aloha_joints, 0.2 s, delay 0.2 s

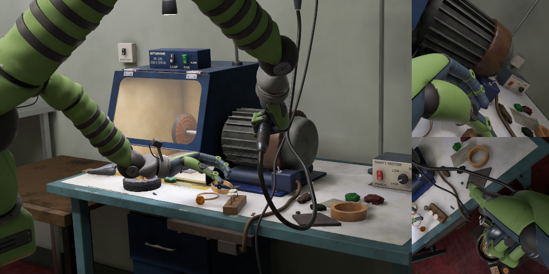R joints 57 23 29 103 12 40 19, 572 -422 270, 4 85 -53, 64 -43 -64, 0, tips 73 113 91, 22 34 57, 5 35 55. L joints -20 88 -19 60 -30 -45 87, 842 -167 79, 22 -91 -35, -97 -17 -17, 38, tips 15 -14 147, 23 -67 144, 6 -67 144. Torso joints 492. Camera -623 -1242 565, 78 60 -20, 60 -80 -4
[-0.355, 1.535, -0.331, 1.052, -0.517, -0.780, 1.524, 0.32, 0.015, -0.014, 0.147, 0.023, -0.067, 0.144, 0.006, -0.067, 0.144, 0.997, 0.396, 0.503, 1.790, 0.213, 0.702, 0.332, 0.00, 0.073, 0.113, 0.091, 0.022, 0.034, 0.057, 0.005, 0.035, 0.055, 0.492]

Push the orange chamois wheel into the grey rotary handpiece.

[-0.423, 1.442, -0.460, 1.090, -0.839, -0.656, 1.614, 0.32, 0.015, -0.014, 0.147, 0.023, -0.067, 0.144, 0.006, -0.068, 0.144, 0.991, 0.389, 0.499, 1.790, 0.206, 0.704, 0.342, 0.00, 0.073, 0.112, 0.091, 0.022, 0.042, 0.056, 0.005, 0.037, 0.053, 0.491]
